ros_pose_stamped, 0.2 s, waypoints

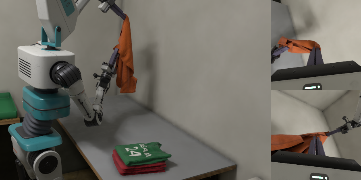R 541 75 483, 53 20 83, -73 -38 56, 4. L 571 61 696, 80 -13 -59, 58 -11 81, 3. Base. Camera -509 -1384 725, 62 74 -27, 78 -63 8
right_pose: {position: {x: 0.5412, y: 0.0755, z: 0.4833}, orientation: {x: 0.179, y: 0.235, z: 0.812, w: 0.503}}
right_gripper: {position: 0.0039}
left_pose: {position: {x: 0.5713, y: 0.0606, z: 0.6961}, orientation: {x: 0.685, y: 0.571, z: 0.297, w: 0.343}}
left_gripper: {position: 0.0026}
base: {forward: 0.0000, left: 0.0000, turn_left: 0.000}

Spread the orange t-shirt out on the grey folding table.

right_pose: {position: {x: 0.5372, y: 0.0717, z: 0.4834}, orientation: {x: 0.190, y: 0.229, z: 0.842, w: 0.450}}
right_gripper: {position: 0.0054}
left_pose: {position: {x: 0.5704, y: 0.0631, z: 0.6962}, orientation: {x: 0.717, y: 0.530, z: 0.316, w: 0.324}}
left_gripper: {position: 0.0002}
